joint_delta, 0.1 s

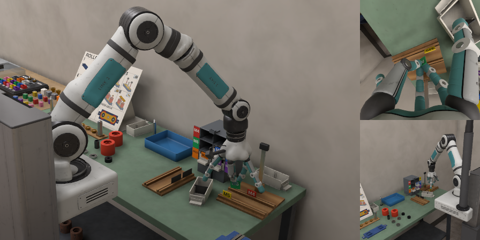R joints 24 32 104 -5 41 -36, 557 -234 95, 4 -8 -100, 96 28 2, 2, tips 0 -7 146, 95 -31 142, 6 8 148, -6 8 147, -99 -32 140. Torso joints 710. Base. Camera -561 -976 852, 69 62 -38, 68 -73 4

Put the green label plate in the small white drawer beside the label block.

R472440606480448511498t500505497i499500500m496495497r505495496l498499498
